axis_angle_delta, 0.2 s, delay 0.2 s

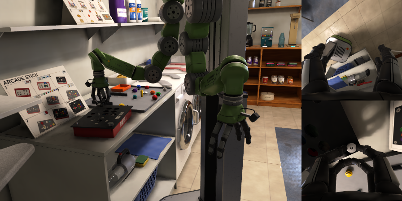R 481 -234 71, 0 0 -100, 64 -77 0, 18, tips 18 -17 146, 18 17 146, -18 4 142, -18 -6 142. L 86 439 75, 0 0 -100, 92 39 0, 126, tips 18 74 147, 18 -74 147, -18 -74 147, -18 74 147. Base. Camera 498 1123 477, -20 -93 -29, -97 23 -5

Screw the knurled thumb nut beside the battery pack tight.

right position: -0.1 0.2 0.0; rotation: 0.00 0.01 -1.00 9.0; gripper: 0.3; thumb: 0.0 1.9 -0.8; index: 0.0 -2.8 -1.3; middle: 0.0 -1.5 -0.8; ring: 0.0 1.5 -0.8
left position: 0.0 0.0 0.0
base: 0.0 0.0 0.0
